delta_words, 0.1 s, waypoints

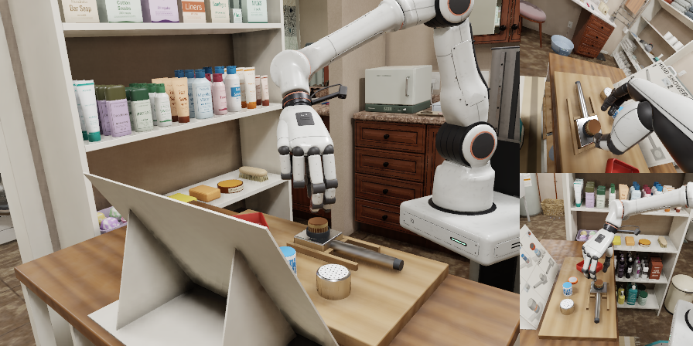R 100 305 841, -1 100 0, 9 0 -100, 57, tips 21 28 177, 34 106 178, 9 106 178, -14 57 94, -30 55 85. Base. Camera 446, -2 28 96, 100 6 0

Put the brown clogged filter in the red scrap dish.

R right 1 down 8 tipaway 0 close 3t500502500i500497500m500497500l501500500 B500500500
